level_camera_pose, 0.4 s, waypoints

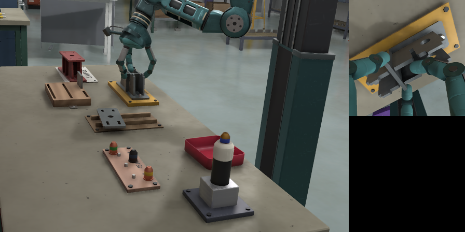R -105 383 1481, -5 99 14, 58 -9 81, 45, tips 0 -38 152, 12 7 146, -36 21 152. Base. Camera 461, 3 33 94, 100 -8 0
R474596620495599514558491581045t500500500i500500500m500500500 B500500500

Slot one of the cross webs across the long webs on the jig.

R474595620495599514558491581048t500498500i502501500m499500500
